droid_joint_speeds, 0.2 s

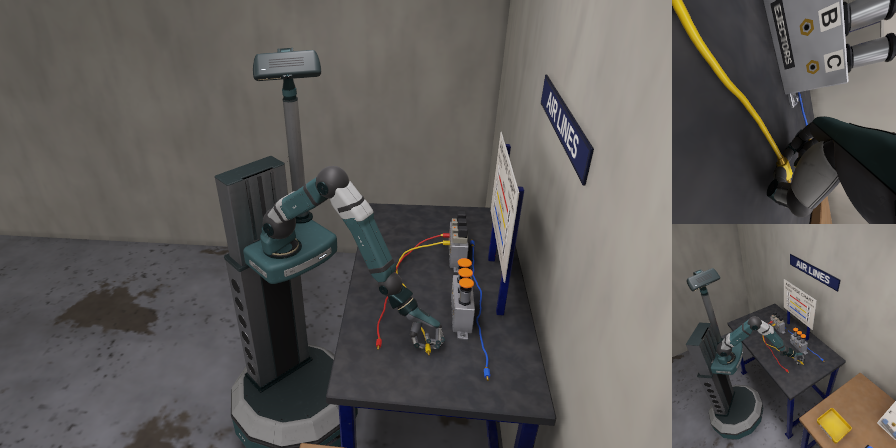R joints -12 41 109 -19 -47, 659 115 1, 41 -36 -84, 67 74 0, 4, tips 19 33 106, 18 59 108, 6 44 69. Torso joints 620. Base. Camera 1401 -788 1190, -67 52 -53, 63 77 -5

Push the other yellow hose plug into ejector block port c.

[0.00, 0.00, 0.00, 0.00, 0.00, 1.00, 0.001, 0.011, -0.009, 0.006, -0.017, -0.012, 0.000, 0.000, -0.013, 0.000, 0.000, 0.000, 0.00]
